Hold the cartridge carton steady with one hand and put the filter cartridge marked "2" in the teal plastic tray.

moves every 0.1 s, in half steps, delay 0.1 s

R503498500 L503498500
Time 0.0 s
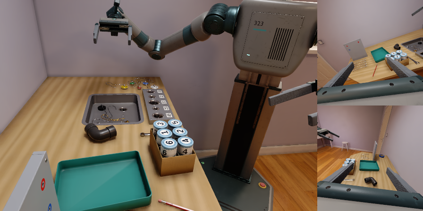C528 R460552478510530405401499489128e510582580 L584562362407532484490518598128e705601385

R510506488501498499500 L494502505500502500500
R521520470504494496497 L481508512500506497493
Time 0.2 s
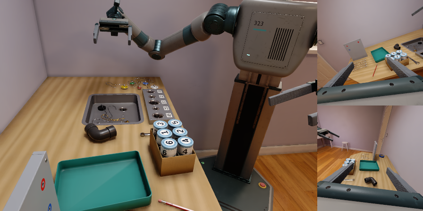C528 R460552477510530405401499489128e510582580 L584562362407532484490518598128e705601385

R536536444507488490500 L465514522502510496500
R548550425510484488493 L451518527503514492493
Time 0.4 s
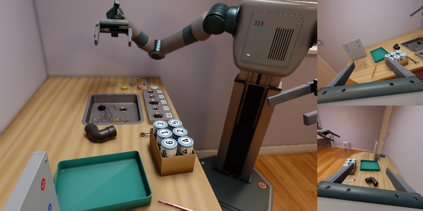C528 R462555474513532406401501486125e509581580 L582563363407533487492518598121e703601384

R558556410512478486500 L442524532503518492500
R570560402515476486493 L434528538505520490491
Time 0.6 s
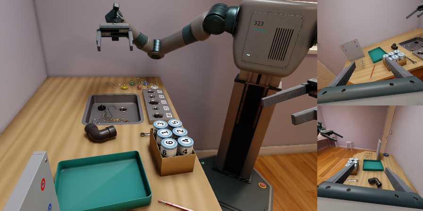C528 R466560467520534408402506481118e507580578 L577565365407536491497517599114e699600383

R577560398516474488500 L428532540505522490500
R584560396517472489494 L425536543505524487492
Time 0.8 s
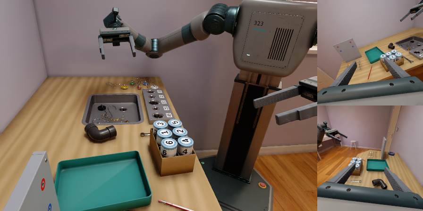C528 R472565458528537411404510474111e503578576 L571567368408538497503515599105e694600381

R588556398519470493500 L425538543505524487500
R592554400520468495493 L426540544505524487492
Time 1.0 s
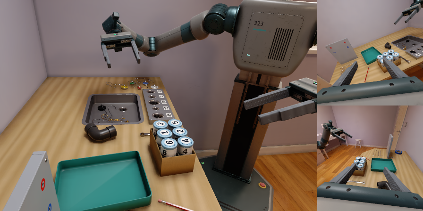C528 R479569450536540416407514467105e498574572 L564571372409542504511514598097e688599380

R588548409520470498500 L432540542503522489500
R580542422517472501500 L441536536503520492500
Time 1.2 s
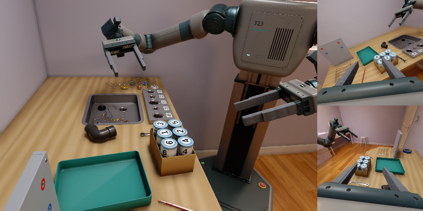C528 R486574441544545422410517459098e491568568 L558574375411545510517512598089e682599379

R573534431516476502493 L448534532503518492492
R567528443514478503500e441428437 L457530527502516493500
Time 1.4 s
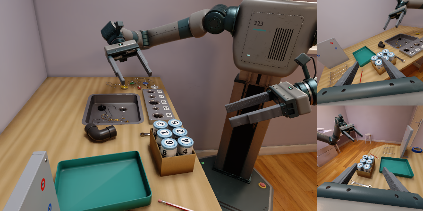C528 R492577435549548428413519454091e486562563 L554577378413547515523511597081e678599379

R560524449513480505500e452452435 L462528524502514493500
R554522458511480506500e468498428 L465528522502514493500
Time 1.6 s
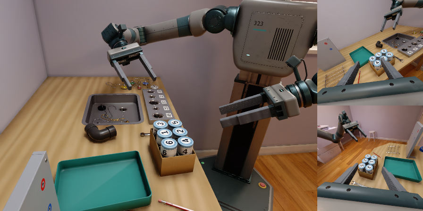C528 R497580431553551433416520449091e482557558 L550580380415548519527510596081e675598379

R552522459511482506494e480536417 L467528520503512494492
R559524452514478509500e486566392 L465532522503514494500
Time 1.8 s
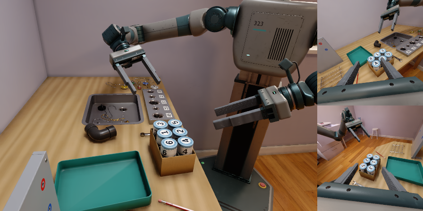C528 R501582428556554437419521445085e480559552 L547582381416550523531509595073e672598379

R572528443518474513500e488572368 L461540526503516492500
R583530436521470519493e489564345 L458546526503516492492
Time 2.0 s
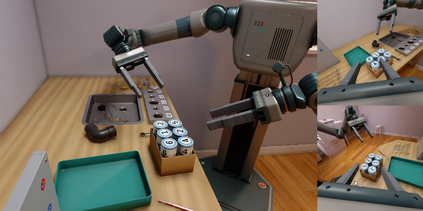C528 R506584424558559444422521441085e479565543 L544585383418551527535507593073e668598379

R585532436522468523500 L461552526503518492500
R581532440523468528493 L465554524503516492495
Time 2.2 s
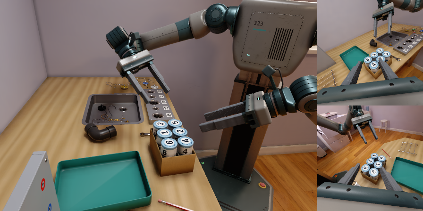C528 R513587418560565453426521436078e478569530 L540589385421553531540505592065e665597380

R575530449523468530500 L472554520503516492500
R568530455523470533494 L478550518502514493500
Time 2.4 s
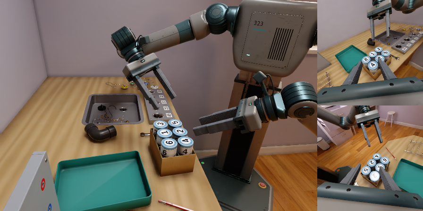C528 R519590413558573463431520430071e478571518 L537594387424555536544503590060e662597380

R559528461521472537500 L487546512502514493500
R551528466520476539493 L493542510500512494500
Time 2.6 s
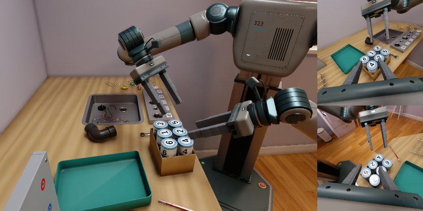C528 R524593410553580472435518426065e478571506 L536598388427556539548502588060e660597381

R542524472520478542500 L497536506502510496500
R533524477518480543500 L500528506
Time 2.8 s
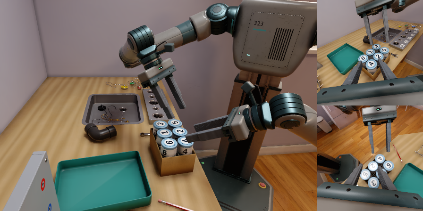C528 R527595407546587480438515423058e480571497 L535601388429557541551501586060e659597381

R526520481517480544500e512468398 L503518503500504497500
R516518485517482544500e504444408
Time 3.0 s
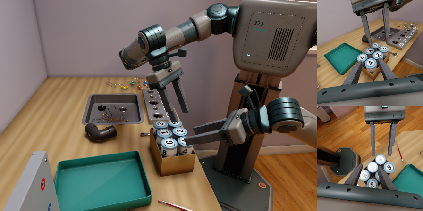C528 R530597406536593487441511420058e481569488 L535604389430557543552500585060e658597381

R509516489516484546500e498428419
R500514492514486547500e498418425 L503498500500500500500
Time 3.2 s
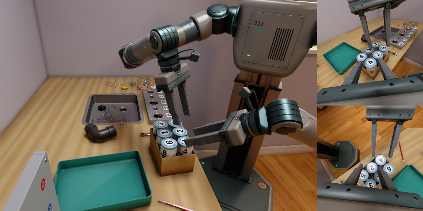C528 R531599404524597493444508418058e481563481 L535604389430558543552500585060e658597381

R495512494511488547500e499414432
R492506497510492540500e500426445
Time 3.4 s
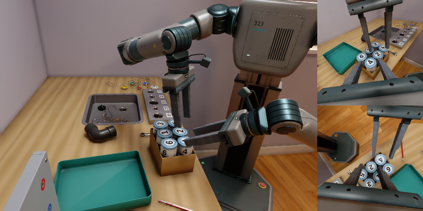C528 R530600404511599497446504416058e481557476 L535604389430557543552500585060e658597381

R493502498506496527500e503450462
R496500501 L503498503
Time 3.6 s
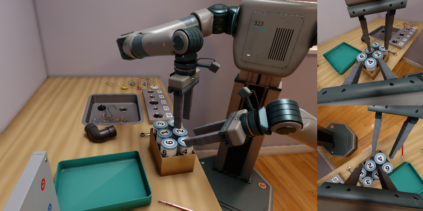C528 R529601403502600500447501415058e481551472 L535604388430557543552500585060e658597381

hold
hold
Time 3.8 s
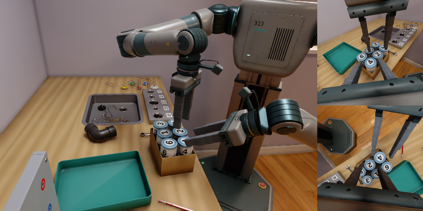C528 R529601404500600500447500415058e481550471 L535604389430557543552500585060e658597381

hold
hold
hold
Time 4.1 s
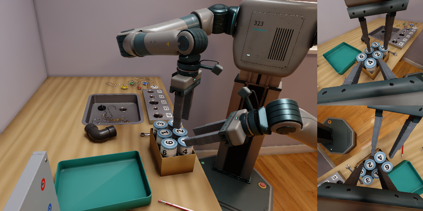C528 R529601404500600500448500415058e481550471 L535604389430557543552500585060e658597381

R504496502
R506496503 L504496502
Le496504504
hold
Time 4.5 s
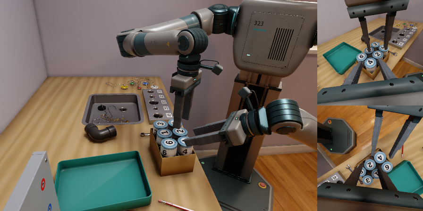C528 R529601404500600500447500415058e481550471 L535604389430557543552500585060e658597381

hold
R503498500
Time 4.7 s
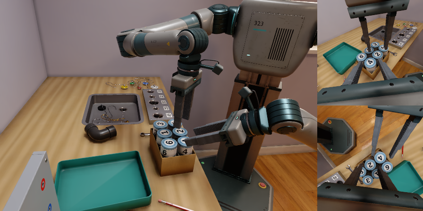C528 R529600404500600500448500415058e481550471 L535604389430557543552500585060e658598382

hold
L501500501
R501508501 L496514504
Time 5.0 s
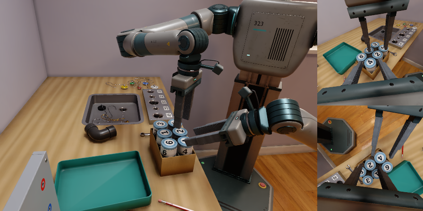C528 R529600404500600500448500415058e481550471 L535604389430557543552500585060e658598382

R501520501 L488530508
R501530501 L484544509
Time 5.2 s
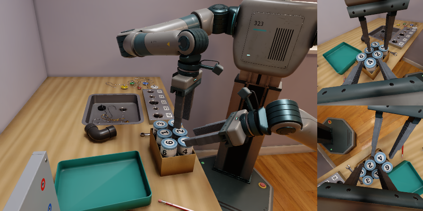C528 R529602404500600500448500415058e481551471 L535606389430557543552500585060e658599382

R500534500499498499500 L481550509
R500532500 L488544508
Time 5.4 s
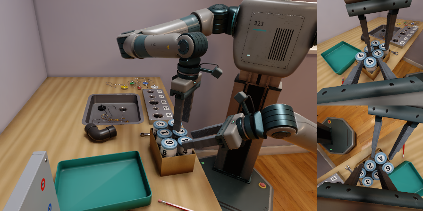C528 R529605404500600500448500415058e481552472 L533610390430557543552500585060e657600384

R501530501 L494536505
R501530501500500500500 L500526503
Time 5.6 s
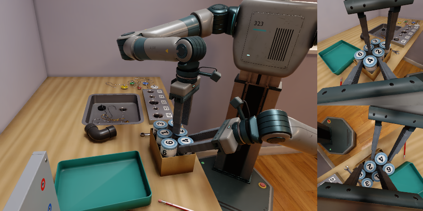C528 R529607404500600500448500414058e481554472 L532613390430557543552500585060e657601385

R503532503 L501518501
R501532501 L503512500
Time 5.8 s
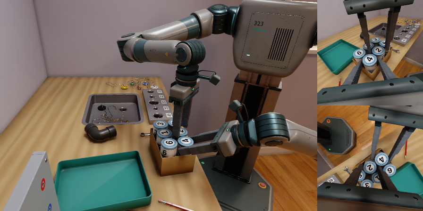C528 R529610404500600500448500414058e481555473 L532615390430557543552500585060e657602386

R501532501
R501530501
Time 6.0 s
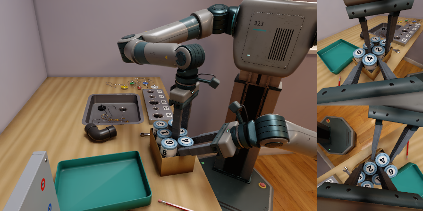C528 R529613404500600500448500414058e482557473 L532615390430557543552500585060e657602386

R503526500
R503516500 L503504500
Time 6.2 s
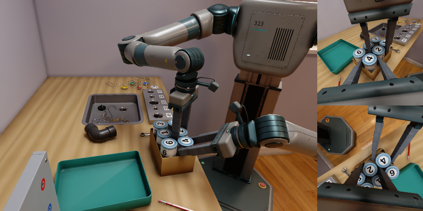C528 R529615404500600500448500415058e482558474 L532615390430557543552500585060e657602386

hold
hold
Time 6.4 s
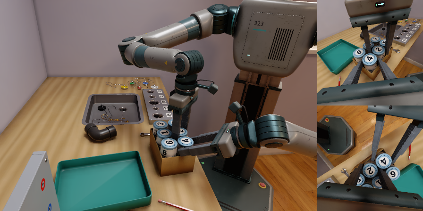C528 R529616404500600500448500415058e482559474 L532615390430557543552500585060e657602386

R501500501500500500485
hold
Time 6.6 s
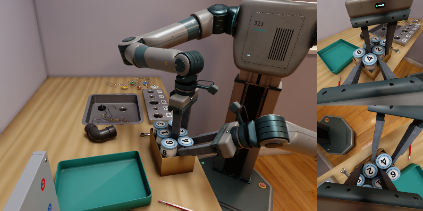C528 R529616404500600500448500415051e482559474 L532615390430557543552500585060e657602386

hold
hold
hold
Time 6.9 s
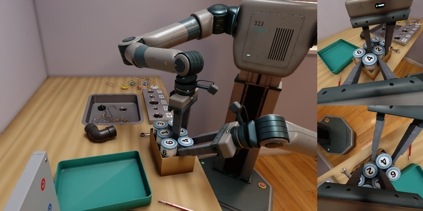C528 R529616404501600500448500415051e482559474 L532615390430557543552500585060e657602386

hold
R501480501
R503460500
R503430500e495462486
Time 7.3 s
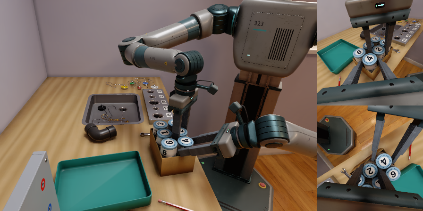C528 R529615404501600500448500415051e482558474 L532615390430557543552500585060e657602386

R503408500e495450480
R503386500e489422480
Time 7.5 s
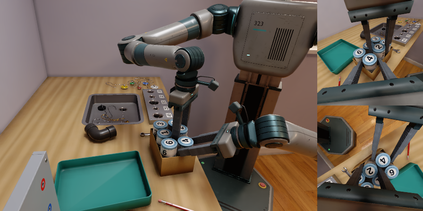C528 R529610404500600500448500415051e481554473 L532615390430557543552500585060e657602386

R500372500e488398478
R486370491e485380487
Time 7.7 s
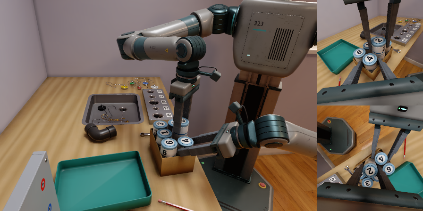C528 R529601404500600500448500415051e480547471 L532615390430557543552501585060e657602386

R468378481e487376493
R438410460e493396496
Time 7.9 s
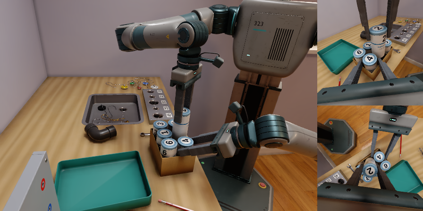C528 R528591403500600500448500414051e479537471 L532615390430557543552501585060e657602386

R408444443e497432497
R392474432
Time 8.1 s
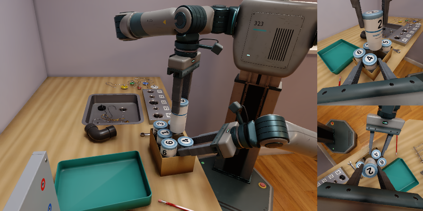C528 R523583400501600500448501414051e478529470 L532615390430557543552501585060e657602386

R382488427
R381494426
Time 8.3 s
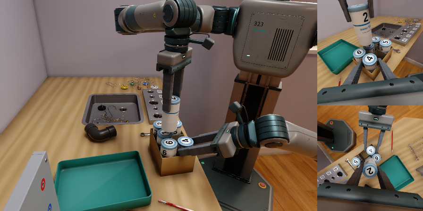C528 R514581394501600501448501415051e479528470 L532615390430557543552501585060e657602386

R379500427
R379506427
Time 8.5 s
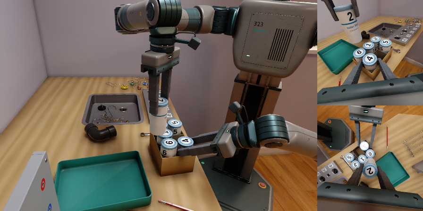C528 R504581388502600501448501415051e480528467 L532615390430557543552501585060e657602386

R382514427
R383528429e534504440
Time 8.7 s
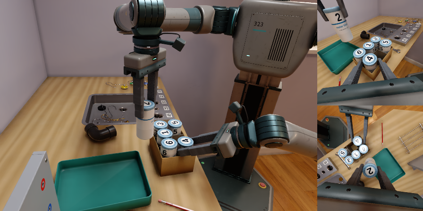C528 R494582382502600501448501415051e482528464 L532615390430557543552501585060e657602386

R390544433e539504436
R406562443e540514438
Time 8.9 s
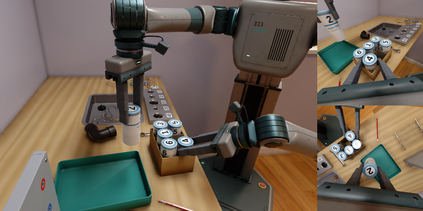C528 R485584376502600500448501415051e484528459 L532615390430557543552501585060e657602386

R425576455
R447580467
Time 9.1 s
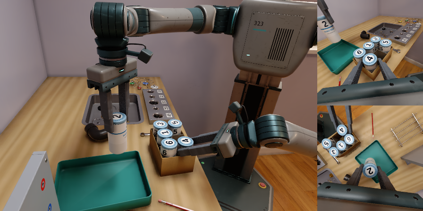C528 R477589371502600500448501415051e487529455 L532615390430557543552501585060e657602386

R467582479
R485574490
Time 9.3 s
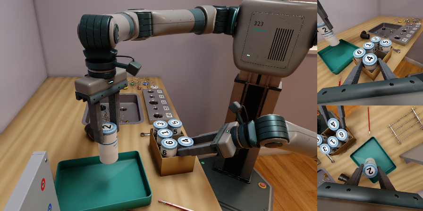C528 R472595368501600500448501415051e489532452 L532615390430557543552501585060e657602386

R494564497
R500540500
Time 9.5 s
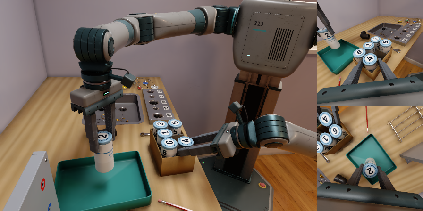C528 R471602368501600500448500415051e490535451 L532615390430557543552501585060e657602386

hold
hold
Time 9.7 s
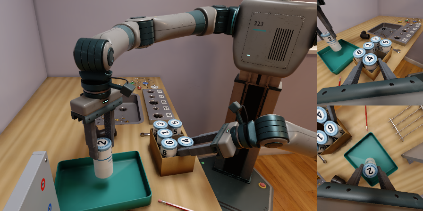C528 R470605367501600500448500415051e490536451 L532615390430557543552501585060e657602386

hold
hold
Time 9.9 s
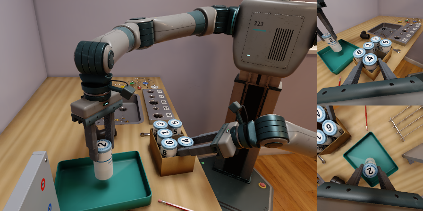C528 R471606367501600500448500415051e490537451 L532615390430557543552501585060e657602386

R504516502
R504534502
R504546502
